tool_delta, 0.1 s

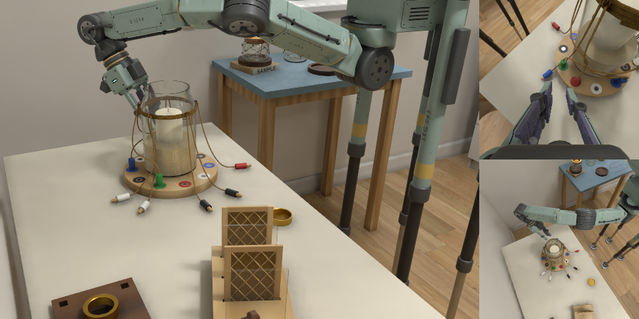R -200 444 1103, 50 83 -23, -44 1 -90, 25. Base. Camera 522, 1 44 90, 100 -2 0

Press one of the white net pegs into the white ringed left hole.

R482544481498476502502 B500500500
